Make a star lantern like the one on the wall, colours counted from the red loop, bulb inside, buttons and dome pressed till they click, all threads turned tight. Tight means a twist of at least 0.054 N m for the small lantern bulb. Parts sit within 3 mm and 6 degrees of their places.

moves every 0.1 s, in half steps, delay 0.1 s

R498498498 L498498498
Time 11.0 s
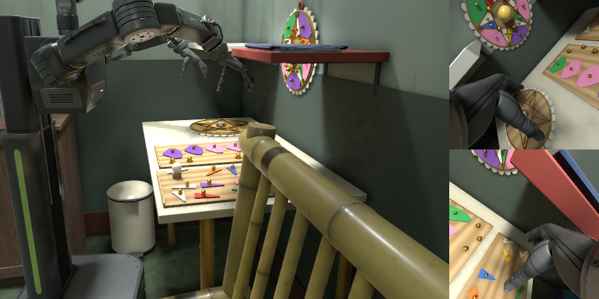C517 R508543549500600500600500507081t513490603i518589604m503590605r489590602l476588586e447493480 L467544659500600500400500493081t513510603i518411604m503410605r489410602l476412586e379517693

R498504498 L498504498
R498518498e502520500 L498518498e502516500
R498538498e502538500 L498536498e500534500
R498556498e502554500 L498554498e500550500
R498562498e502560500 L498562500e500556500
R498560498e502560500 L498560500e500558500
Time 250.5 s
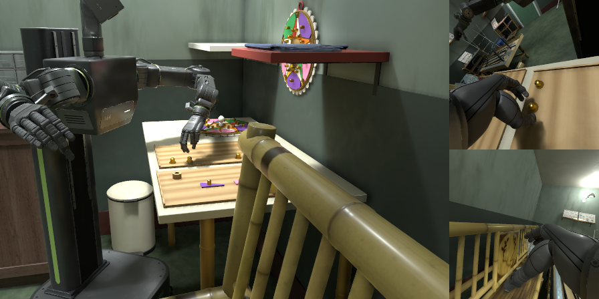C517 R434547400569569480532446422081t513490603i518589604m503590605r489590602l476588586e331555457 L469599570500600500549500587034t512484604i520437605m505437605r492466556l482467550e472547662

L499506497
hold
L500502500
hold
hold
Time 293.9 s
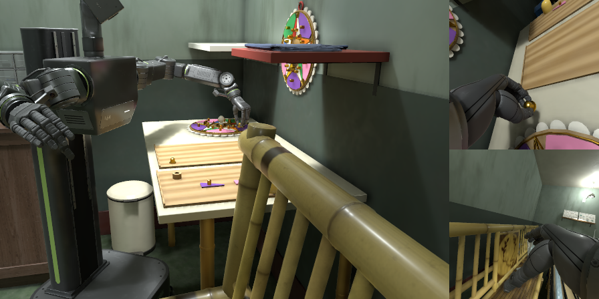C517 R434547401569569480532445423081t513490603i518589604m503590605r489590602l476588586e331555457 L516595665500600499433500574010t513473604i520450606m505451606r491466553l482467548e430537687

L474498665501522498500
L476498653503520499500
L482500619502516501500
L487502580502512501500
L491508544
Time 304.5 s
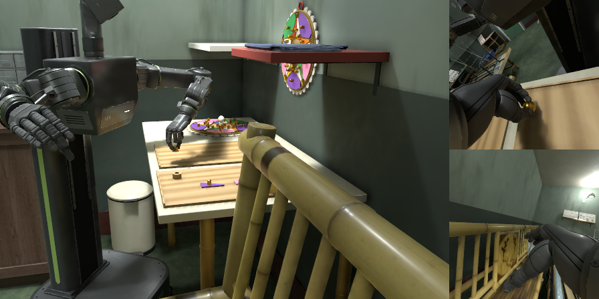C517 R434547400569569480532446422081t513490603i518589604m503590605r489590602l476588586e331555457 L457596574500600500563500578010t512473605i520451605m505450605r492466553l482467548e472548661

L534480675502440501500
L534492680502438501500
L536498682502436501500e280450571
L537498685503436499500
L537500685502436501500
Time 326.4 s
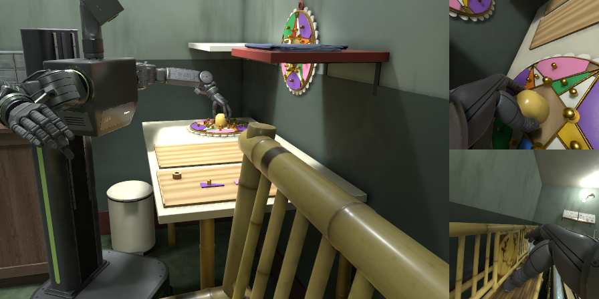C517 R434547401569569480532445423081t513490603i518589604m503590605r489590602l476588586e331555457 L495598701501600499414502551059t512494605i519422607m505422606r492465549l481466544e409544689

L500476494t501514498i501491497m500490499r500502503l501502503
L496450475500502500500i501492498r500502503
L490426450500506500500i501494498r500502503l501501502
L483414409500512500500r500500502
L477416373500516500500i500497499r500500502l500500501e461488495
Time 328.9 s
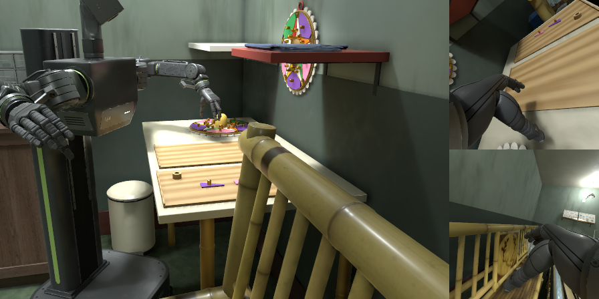C517 R434547401569569480532445422081t513490603i518589604m503590605r489590602l476588586e331555457 L484583636501600500431500572081t513510603i520411604m505410605r492466555l482467550e403538688

hold
hold
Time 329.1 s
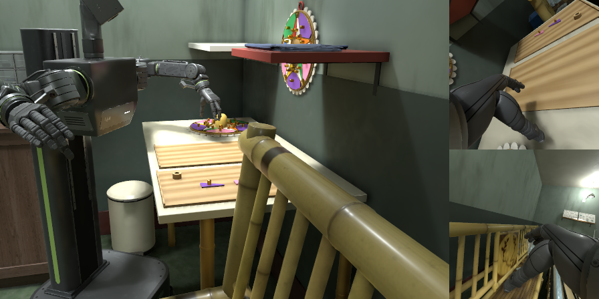C517 R434547401569569480532445422081t513490603i518589604m503590605r489590602l476588586e331555457 L484583636501600500431500572081t513510603i520411604m505410605r492466555l482467550e403538688

hold
hold
hold
hold
hold
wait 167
done
